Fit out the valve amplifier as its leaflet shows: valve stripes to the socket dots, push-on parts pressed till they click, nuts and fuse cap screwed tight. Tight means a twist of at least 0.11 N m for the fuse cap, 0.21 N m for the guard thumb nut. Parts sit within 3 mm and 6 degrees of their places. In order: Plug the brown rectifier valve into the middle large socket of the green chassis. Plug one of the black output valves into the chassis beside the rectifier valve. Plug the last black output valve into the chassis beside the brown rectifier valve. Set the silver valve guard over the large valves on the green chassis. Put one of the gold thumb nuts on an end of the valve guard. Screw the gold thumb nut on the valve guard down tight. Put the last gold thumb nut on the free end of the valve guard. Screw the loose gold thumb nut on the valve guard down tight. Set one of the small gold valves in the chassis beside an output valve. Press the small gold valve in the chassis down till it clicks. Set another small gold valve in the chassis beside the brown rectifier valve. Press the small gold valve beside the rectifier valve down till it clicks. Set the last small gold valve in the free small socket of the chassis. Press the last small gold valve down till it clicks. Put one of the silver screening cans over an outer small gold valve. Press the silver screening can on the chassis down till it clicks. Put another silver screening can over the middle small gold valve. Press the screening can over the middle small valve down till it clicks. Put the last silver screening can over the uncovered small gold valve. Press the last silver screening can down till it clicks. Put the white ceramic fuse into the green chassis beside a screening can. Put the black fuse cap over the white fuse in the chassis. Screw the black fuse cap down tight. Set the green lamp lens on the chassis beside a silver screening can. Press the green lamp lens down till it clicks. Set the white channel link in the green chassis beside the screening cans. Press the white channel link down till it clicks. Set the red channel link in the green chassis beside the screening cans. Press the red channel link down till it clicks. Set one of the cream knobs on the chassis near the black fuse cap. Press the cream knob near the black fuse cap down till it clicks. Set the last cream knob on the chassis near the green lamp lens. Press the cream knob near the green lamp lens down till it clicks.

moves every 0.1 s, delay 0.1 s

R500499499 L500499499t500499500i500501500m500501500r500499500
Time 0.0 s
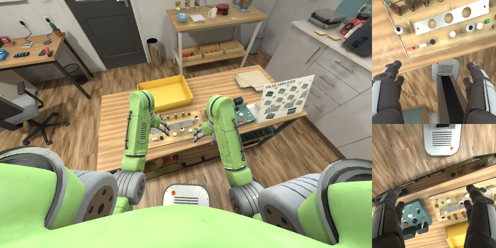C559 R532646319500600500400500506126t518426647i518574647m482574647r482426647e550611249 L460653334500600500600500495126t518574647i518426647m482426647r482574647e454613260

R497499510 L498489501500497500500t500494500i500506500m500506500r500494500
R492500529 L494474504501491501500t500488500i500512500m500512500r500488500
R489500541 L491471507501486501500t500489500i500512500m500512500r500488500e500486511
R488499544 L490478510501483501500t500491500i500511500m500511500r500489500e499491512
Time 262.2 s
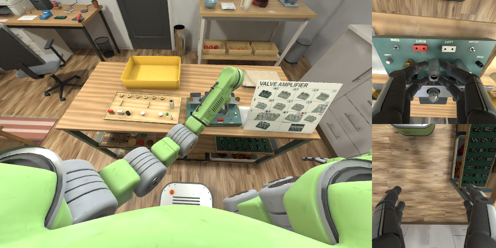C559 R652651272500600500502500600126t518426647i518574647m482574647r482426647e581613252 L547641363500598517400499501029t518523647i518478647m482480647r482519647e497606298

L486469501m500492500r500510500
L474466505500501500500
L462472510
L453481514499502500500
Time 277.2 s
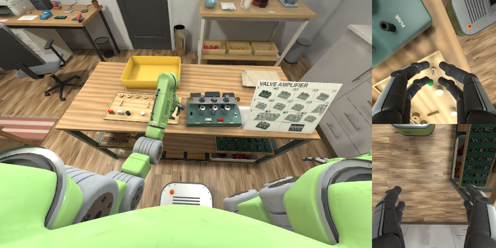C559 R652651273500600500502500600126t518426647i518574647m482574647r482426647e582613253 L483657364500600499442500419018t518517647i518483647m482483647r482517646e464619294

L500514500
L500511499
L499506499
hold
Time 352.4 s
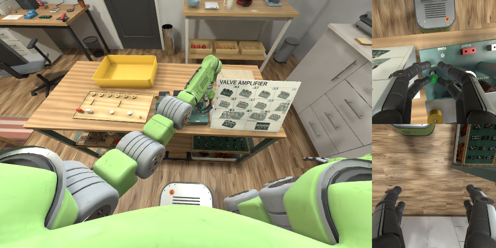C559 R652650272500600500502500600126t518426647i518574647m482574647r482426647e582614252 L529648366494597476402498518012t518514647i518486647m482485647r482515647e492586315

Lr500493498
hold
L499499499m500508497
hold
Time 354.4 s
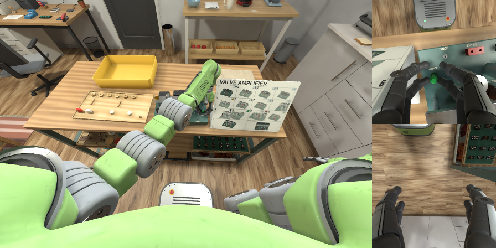C559 R652650272500600500502500600126t518426647i518574647m482574647r482426647e582614252 L529653366494597475402498519020t518518647i518482647m482484646r482515646e492588315

Lm500500499r500500499
hold
L499497498m500499500r500501500
L498494498r500501501
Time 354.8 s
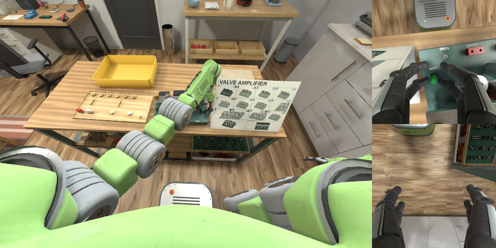C559 R652650272500600500502500600126t518426647i518574647m482574647r482426647e582614252 L529653366494597475402498519022t518519647i518481647m482484645r482516645e492588315

L498493498500500499500m500499501
L498492498501500498500m500498502r500502502
L498493498r500502501
Lm500499501
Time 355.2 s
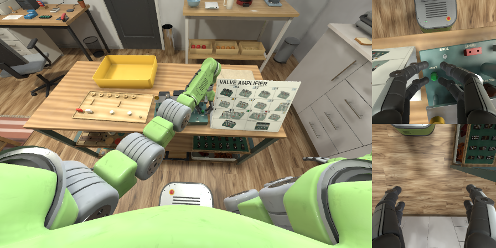C559 R652650272500600500502500600126t518426647i518574647m482574647r482426647e582614252 L529650366496597476402500518022t518519647i518481647m482482646r482518646e492589314

hold
hold
L499499498502501500500t500498500i500501500m500502500r500499500
L498499498504503499500t500494500i500505500m500505500r500495500
L497499497508505498500m500505500
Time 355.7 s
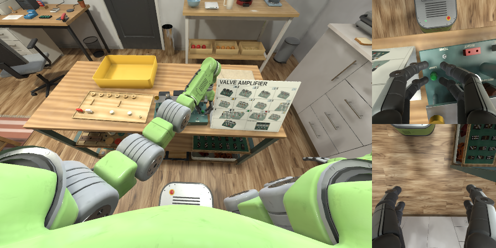C559 R652650272500600500502500600126t518426647i518574647m482574647r482426647e582614252 L529649365495597477402500519022t518519647i518481647m482481647r482519646e491589313

L497500497511507497500t500494500i500505500m500506500r500495500
L497502496513509497500t500494500i500505500m500506500r500495500
L497504497513509497500t500494500i500505500m500506500r500495500
L498504498508505498500t500494500i500505500m500506500r500495500
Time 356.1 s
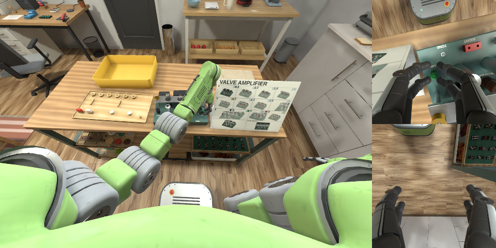C559 R652650272500600500502500600126t518426647i518574647m482574647r482426647e582614252 L528650365498600493404500529009t518511647i518487647m482488647r482513646e488599305

L499503499t500495500i500505500m500506500r500495500
Li500505500m500505500r500495500
L499502499i500503500m500501500r500497500
L498505498t500493496i500509495m500509495r500492496
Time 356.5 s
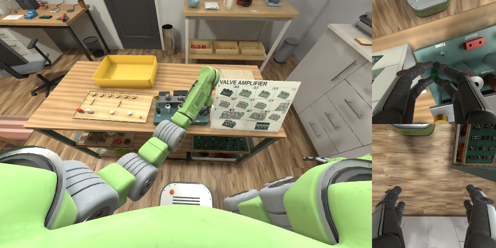C559 R652650273500600500502500600126t518426647i518574647m482574647r482426647e582614253 L528651365500600500406500533000t518506647i518491647m482493647r482508647e487604302

R499499499 L498509498t500496498i500505497m500506497r500496498
L498513498r500496498
L498516498
L498516498
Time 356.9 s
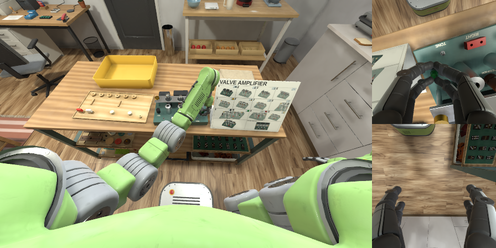C559 R652650273500600500502500600126t518426647i518574647m482574647r482426647e582614253 L528652366501600501406500533000t518505647i518492646m482493647r482508646e487605302

hold
Li500504498
hold
L497513498t500498498m500505498
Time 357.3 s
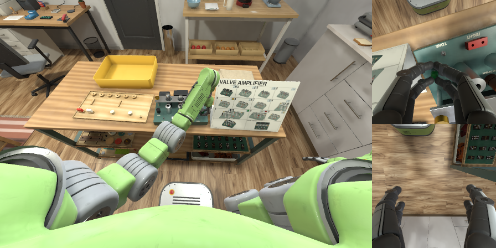C558 R652650273500600500502500600126t518426647i518574647m482574647r482426647e582614254 L529652367501600502406500533000t518505647i518492646m482493646r482509646e487605303

L497506499t500504500i500498500m500499500r500501500
L498496497t500516500i500487500m500487501r500511501
L498487485t500522501i500480501m500480501r500519501
L498477475t500519500i500482501m500481501r500518501
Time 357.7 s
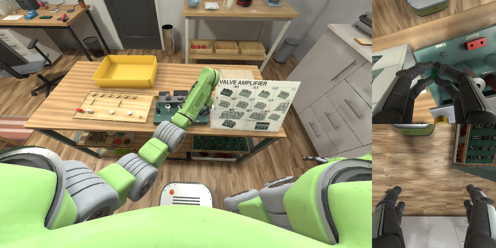C559 R652650273500600500502500600126t518426647i518574647m482574647r482426647e582614253 L528652365500600501406500533004t518510647i518490646m482491646r482510646e486604302

L497470490i500489500m500488500
L496466512
L499464518
L498465511
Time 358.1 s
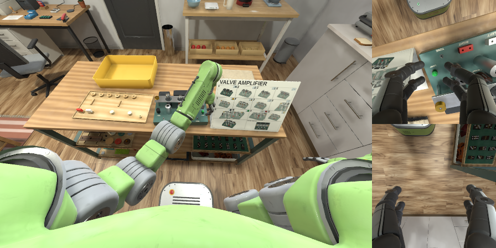C559 R652650273500600500502500600126t518426647i518574647m482574647r482426647e582614253 L527640363500600500406500533040t518528647i518473647m482473647r482528647e486599301

L480476504
L458490500501498500500
L447498499501497500500
L446499499501497500500
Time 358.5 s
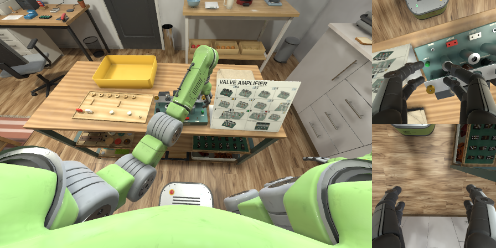C559 R651650272500600500502500600126t518426647i518574647m482574647r482426647e581614252 L519630366500600500405500532040t518528647i518472646m482472647r482528647e482593302

L447501500
L447501501500498501500
L448500501500497501500
L447500501500497501500
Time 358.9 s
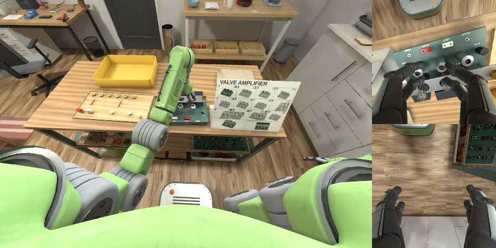C559 R652650273500600500502500600126t518426647i518574647m482574647r482426647e582614253 L497630367500600502404500529040t518528647i518472646m482472647r482528647e471595298

L447500500501497500500
L447500500
L447499500501498501500
L447499501501497501500
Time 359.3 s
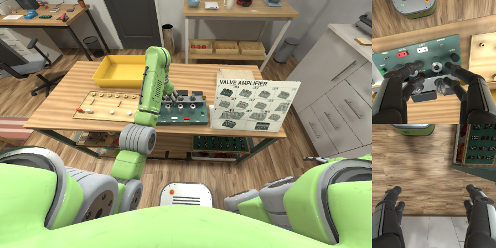C559 R652650272500600500502500600126t518426647i518574647m482574647r482426647e582614253 L474630368501600503403500525040t518528647i518472646m482472647r482528647e461596295

L447500501501497500500
L447500500500497500500
L447500500500498501500
L447500501501498501500
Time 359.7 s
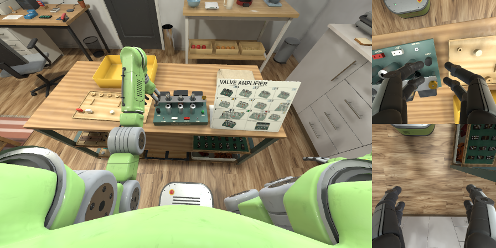C559 R652650273500600500502500600126t518426647i518574647m482574647r482426647e582614253 L452630369501600504402500521040t518528647i518472646m482472647r482528647e452596294

L448501500501497500500
L448500500501497500500
L448501500501497501500
L448502501502498501500
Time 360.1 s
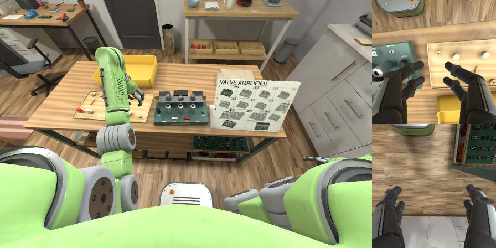C559 R652650272500600500502500600126t518426647i518574647m482574647r482426647e583614253 L429631369501600505402500517040t518528647i518472646m482472647r482528647e443595296

L448503500502498500500
L448503500501497500500
L448504500501497500500
L449506501501497501500
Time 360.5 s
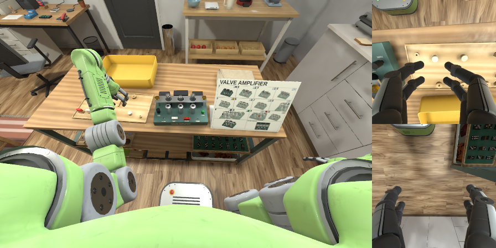C559 R652650272500600500502500600126t518426647i518574647m482574647r482426647e583614253 L407632370501600506401500514040t518528647i518472646m482472647r482528647e433595299

L451510500502498501500
L456513500502498501500
L473509500
hold
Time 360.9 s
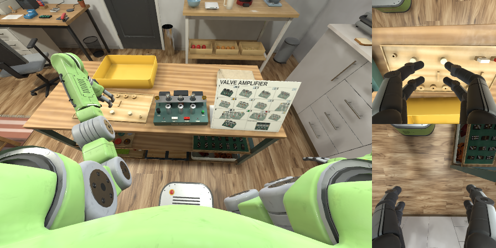C559 R652650272500600500502500600126t518426647i518574647m482574647r482426647e583614253 L386636371501600507401500510040t518528647i518472646m482472647r482528647e422595302

hold
hold
hold
L500500499
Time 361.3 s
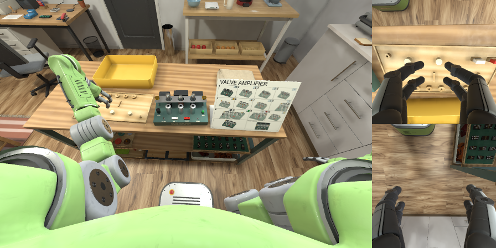C559 R652650272500600500502500600126t518426647i518574647m482574647r482426647e583614253 L384637371500600508401499510040t518528647i518472646m482472647r482528647e421595302

hold
hold
hold
B500501500
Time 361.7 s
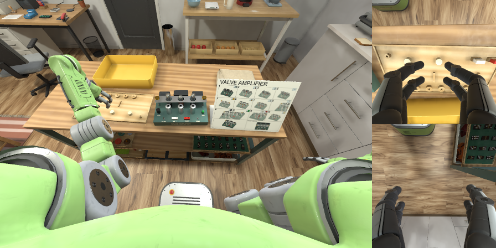C559 R652650272500600500502500600126t518426647i518574647m482574647r482426647e583614253 L384637371500600508401499510040t518528647i518472646m482472647r482528647e421595302

B500508500
B501520500
B501535500
L494503500 B501546501
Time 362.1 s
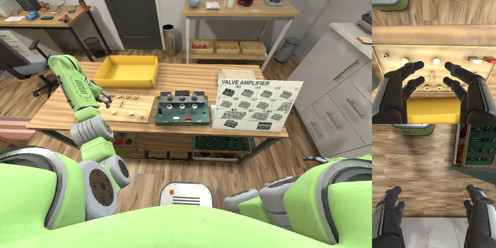C559 R651651273499600500502500600126t518426647i518574647m482574647r482426647e582614253 L382636372499600508401498510040t518528647i518472646m482472647r482528647e420596302

B501553501
B502556501
B502554500
L503498499500500500500 B502547500
